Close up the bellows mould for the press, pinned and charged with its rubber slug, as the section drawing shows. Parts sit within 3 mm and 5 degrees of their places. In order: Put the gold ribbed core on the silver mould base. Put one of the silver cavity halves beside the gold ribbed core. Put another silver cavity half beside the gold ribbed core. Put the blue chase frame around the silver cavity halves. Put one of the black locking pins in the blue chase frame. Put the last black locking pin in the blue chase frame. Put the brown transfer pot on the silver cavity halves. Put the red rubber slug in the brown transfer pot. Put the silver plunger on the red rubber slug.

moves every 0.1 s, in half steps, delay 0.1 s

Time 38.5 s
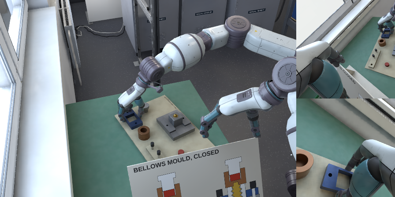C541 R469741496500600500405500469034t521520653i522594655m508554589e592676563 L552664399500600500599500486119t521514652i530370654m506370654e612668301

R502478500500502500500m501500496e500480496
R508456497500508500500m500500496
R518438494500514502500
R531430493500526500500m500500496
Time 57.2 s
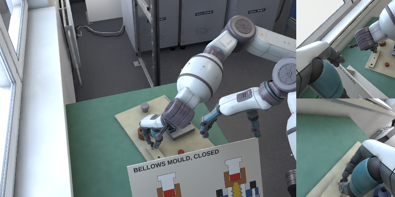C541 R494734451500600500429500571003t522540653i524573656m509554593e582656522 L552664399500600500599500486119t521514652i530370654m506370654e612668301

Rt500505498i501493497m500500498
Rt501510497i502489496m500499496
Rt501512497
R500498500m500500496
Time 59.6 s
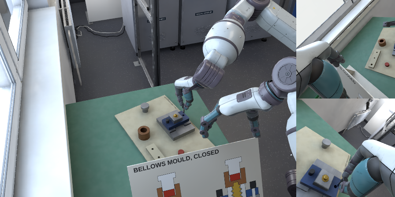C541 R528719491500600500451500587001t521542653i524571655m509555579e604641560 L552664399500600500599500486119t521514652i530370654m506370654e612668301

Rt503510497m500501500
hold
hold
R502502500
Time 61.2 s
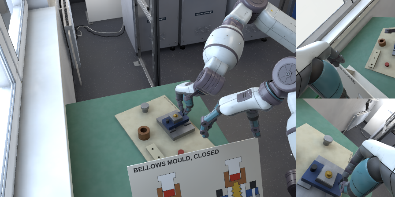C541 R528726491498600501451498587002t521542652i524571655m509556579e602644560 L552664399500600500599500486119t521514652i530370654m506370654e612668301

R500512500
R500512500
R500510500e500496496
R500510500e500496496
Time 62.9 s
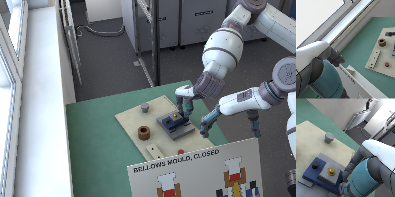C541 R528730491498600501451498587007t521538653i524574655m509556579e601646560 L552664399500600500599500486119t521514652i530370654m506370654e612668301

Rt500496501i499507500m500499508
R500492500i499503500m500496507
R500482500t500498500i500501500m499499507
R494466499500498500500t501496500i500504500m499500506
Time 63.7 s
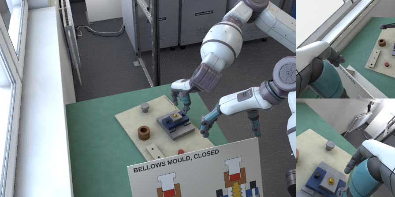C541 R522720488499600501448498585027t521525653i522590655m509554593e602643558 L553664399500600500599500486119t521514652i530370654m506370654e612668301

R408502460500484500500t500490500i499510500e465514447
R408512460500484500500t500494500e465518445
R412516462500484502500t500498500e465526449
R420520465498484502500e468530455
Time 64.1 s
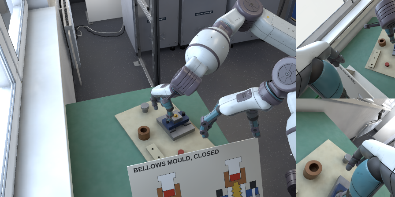C541 R502720480501600501438500578043t521514653i521601655m508554593e594646546 L552664399500600500599500486119t521514652i530370654m506370654e612668301

R429524471498486502500
R444526477498490502500
R456524482498492502500
R473522487
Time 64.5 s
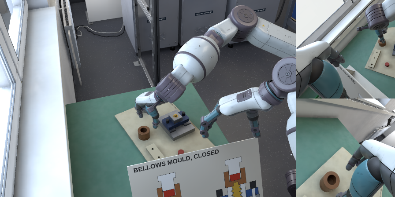C541 R487726473502600500431501572043t521514653i521601655m508554593e586654535 L552664399500600500599500486119t521514652i530370654m506370654e612668301

R485518491500496504500
R494514497
R496508500
R498504500
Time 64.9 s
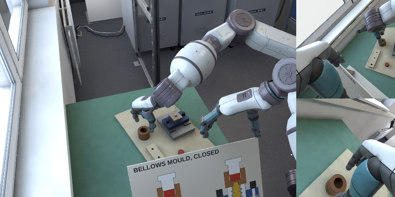C541 R485729472500600501429500571043t521514653i521601655m508554593e585655534 L552664399500600500599500486119t521514652i530370654m506370654e612668301

hold
hold
R500508498
R498518498
R498530498498500498500
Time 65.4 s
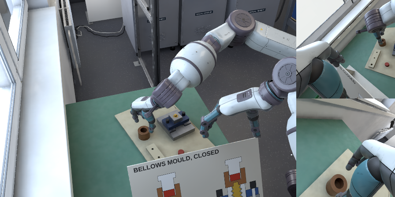C541 R485729472500600500429500571043t521514653i521601655m508554593e585656534 L552664399500600500599500486119t521514652i530370654m506370654e612668301

R498534498
R500530500
R500522500t500503500i500499500
R500512500t500506500i500495500
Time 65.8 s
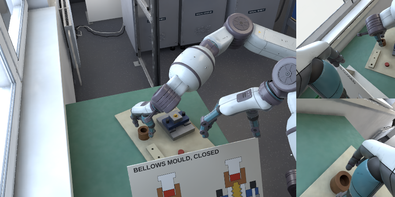C541 R484736472501600500429501571043t521514653i521601655m508554593e584660534 L552664399500600500599500486119t521514652i530370654m506370654e612668301

R500506500
Rt500504500i500495500
Rt500504500i500494500
Ri500494500
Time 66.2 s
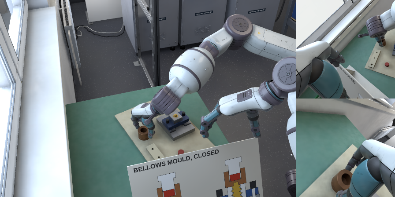C541 R484738472501600500429501571034t521520653i521596655m508554593e583661534 L552664399500600500599500486119t521514652i530370654m506370654e612668301

Rt500504500i501493500
Rt501499500i501493500
Rt501500500i500497500
Rt501508499i501491498m500500498
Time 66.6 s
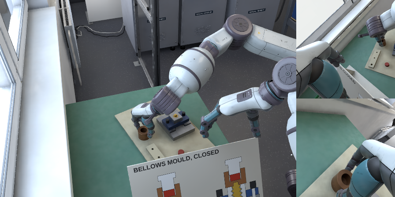C541 R484738472501600500429501571030t521521653i522590655m508554593e583661534 L552664399500600500599500486119t521514652i530370654m506370654e612668301

Rt501518497i502484496m500499496
Rt501523496i503479495
Rm500500496
R502490500t501522496i503478495m500500496
R502478500m500500496
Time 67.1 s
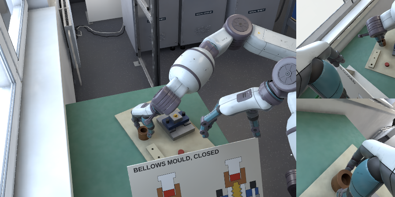C541 R484738472501600500429501571027t521524653i522588655m508554588e583660534 L552664399500600500599500486119t521514652i530370654m506370654e612668301

R504458502500498502500m500500496
R513440505500496502500
R529424511500488500500m500500496e525454530
R544420518500480498500e539446551
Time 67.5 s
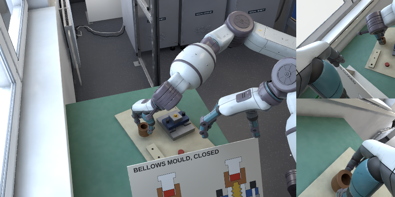C541 R485731472500600500428500570027t521524653i522588655m509554583e585657536 L552664399500600500599500486119t521514652i530370654m506370654e612668301

R559430525500474500500m500501497
R569448528500470500500
R575462529498468498500
R575474529498468496500t502522495m500501499
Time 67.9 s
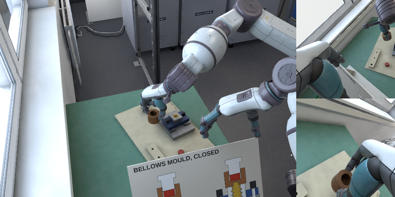C541 R497717477499600501417499555027t521524653i522588655m509554580e595647550 L552664399500600501599500486119t521514652i530370654m506370654e612668301

R571486527498468498500e544520588
R563494524500472498500e536536579
R548504520500478498500e530526557
R536510515498484498500
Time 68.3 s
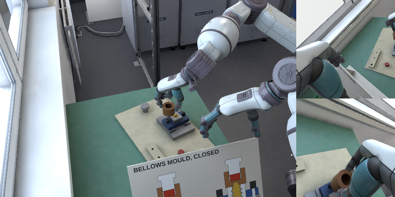C541 R513713483500600501406499534028t521524653i522588655m508555579e605649568 L552664399500600500599500486119t521514652i530370654m506370654e613668301

R525510508498490498500
R515510505500494498500
R506506501
R502504502
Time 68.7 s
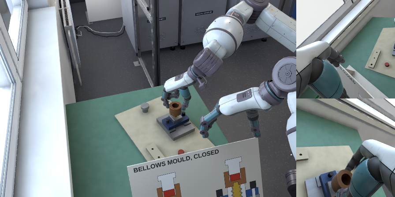C541 R519716485500600500403500526028t521524653i522588655m508555579e609652575 L552664399500600500599500486119t521514652i530370654m506370654e612668301

R502500500500500498500
hold
R500496500
hold
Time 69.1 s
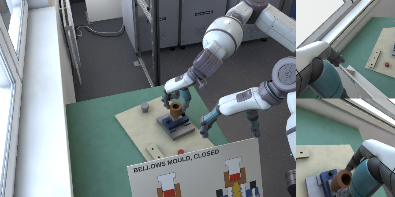C541 R519717485501600500403501526028t521524653i522588655m508555579e609652575 L552664399500600500599500486119t521514652i530370654m506370654e612668301

R500498500
R500502500
R500506498498500502500
R500508498
R500508500
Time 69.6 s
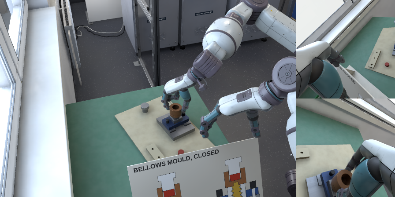C541 R519719485500600499403500526028t521524653i522588655m508555579e609653575 L552664399500600500599500486119t521514652i530370654m506370654e612668301

R500508502
R502508500
R502506500
R500504500
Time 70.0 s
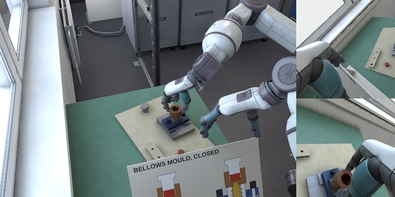C541 R518721485500600499403500526028t521524653i522588655m508555579e608655576 L552664399500600500599500486119t521514652i530370654m506370654e612668301

R500502500
hold
R500500500
R500500500
hold
R500502500t501514498i502486497
Rt500503500i500497500
R500500500t500499500i500501500
hold
Rt500499500
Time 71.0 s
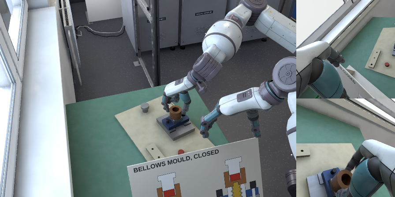C541 R518722485500600499403500526031t521521653i522590655m508555579e608655576 L552664399500600500599500486119t521514652i530370654m506370654e612668301

Ri500501500
Rt500497500i499503500
Rt500493500i499509500m500499505
Rm500498509
Rt501498500m500498509
R500496500i500501500m500500508
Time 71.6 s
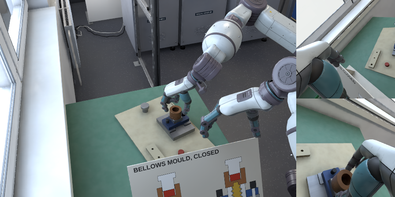C541 R518722485500600499403500526041t521515653i521599655m508553586e608655576 L552664399500600500599500486119t521514652i530370654m506370654e612668301

R500486500t500502500m500501505
R500470498t500504500i501497500m500501504
R501452494500498500500t500507500i501493500e508476495
R502448478500490500500t500510500e505472489
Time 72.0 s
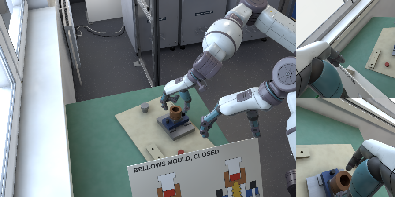C541 R518718485500600499403500526038t521517653i521598655m508554592e609654575 L552664399500600500599500486119t521514652i530370654m506370654e612668301

R505466445500480500500t500504500i500494500
R507494421500470500500t500503500i500495500
R508522411500466500500t500500499
R506538413500468500500t500507499i501492499m500500498e467516467
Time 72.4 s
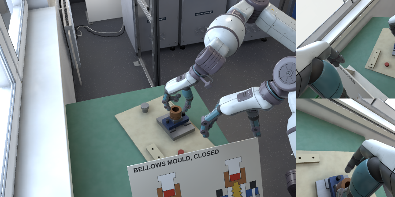C541 R520711475500600500401500511027t521525653i522590655m509554593e607650571 L553664399500600500599500486119t521514652i530370654m506370654e612668301

R508548417498468500500t500501500i500499500m500501500e467520467
R509552423498470500500t500501501i500501500
R508554433498474500500m500500501
R505554445498480500500
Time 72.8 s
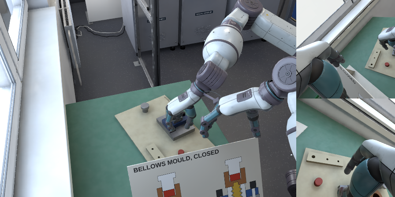C541 R521722454500600500401500485024t521527653i522588655m509555593e597656562 L552664399500600500599500486119t521514652i530370654m506370654e613668301

R504550461498486500500
R504540476498490502500
R503530488
R501520494500498500500
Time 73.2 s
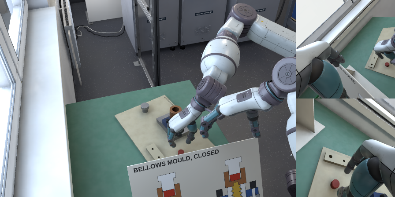C541 R522732447500600500403500476023t521528654i522588655m509554593e594661559 L552664399500600500599500486119t521514652i530370654m506370654e612668301

R500512498500498500500
R500508498
hold
hold
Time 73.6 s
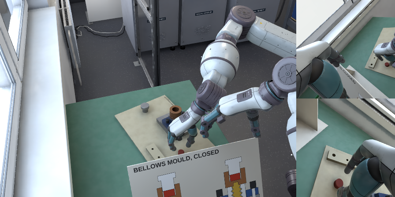C541 R522735446500600500403500474023t521528654i522588655m509554593e593663559 L552664399500600500599500486119t521514652i530370654m506370654e613668301

hold
R500506500e500498498
R500514500e500500500
R500522500500500498500
R498526500
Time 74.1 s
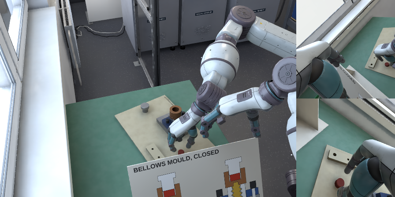C541 R522737446500600500403500474023t521528654i522588655m509554593e593663559 L552664399500600500599500486119t521514652i530370654m506370654e612668301

R498522500
R500514500t500504500i500498500
R502508500t500507500i500494500
R502506500
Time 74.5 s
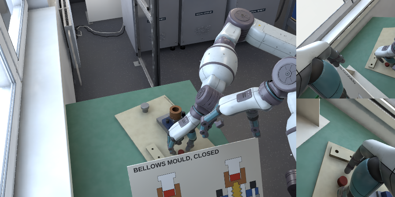C541 R522741446501600500403501474022t521529654i522588655m509554593e592665558 L552664399500600500599500486119t521514652i530370654m506370654e612668301

Rt500506500i501494500
Rt500505500i501494500
Rt500505500i501494500
Rt500502500i500497500
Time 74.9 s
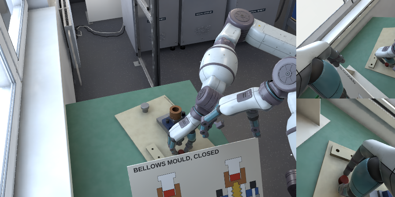C541 R522742446500600500403500474010t522537654i523580655m509554593e592666559 L552664399500600500599500486119t521514652i530370654m506370654e612668301

Rt500504499i500496499m500500499
Rt501508498i501493498m500500496
Rt501510497i502491497
R498492500m500500496
R498480500t500511497i501489497m500500496
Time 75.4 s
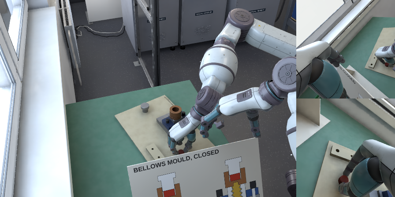C541 R522742446500600500403500474008t522538654i524578655m509554590e592666559 L552664399500600500599500486119t521514652i530370654m506370654e612668301

R499460506m500500496
R500444516m500500496
R497430534e527466526
R495424553t502510497m500500496e536464537
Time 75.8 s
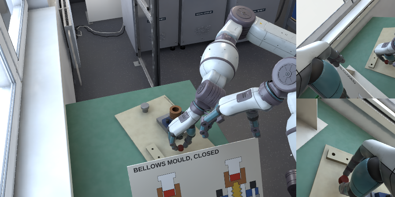C541 R522734448500600500403500474007t521539653i523578655m509555585e594662560 L552664399500600500599500486119t521514652i530370654m506370654e612668301

R494424567e543468546
R493434575m500500496
R491444579
R492452583t501510498m500501498
